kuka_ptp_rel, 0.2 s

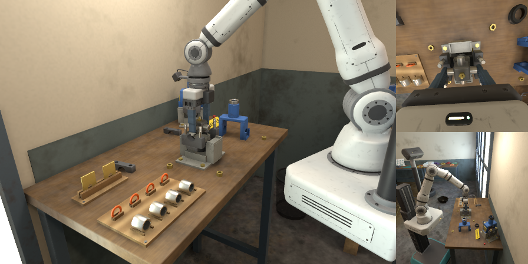R joints -39 20 113 0 47 18, 422 297 118, 1 0 -100, 38 -93 0, 70. Torso joints 484. Base. Camera -253 770 407, 77 -53 -36, -57 -82 -2

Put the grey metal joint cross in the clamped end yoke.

PTP_REL {A1 -0.01, A2 0.36, A3 0.39, A4 0.00, A5 -0.75, A6 0.02}
GRIP(59.6)
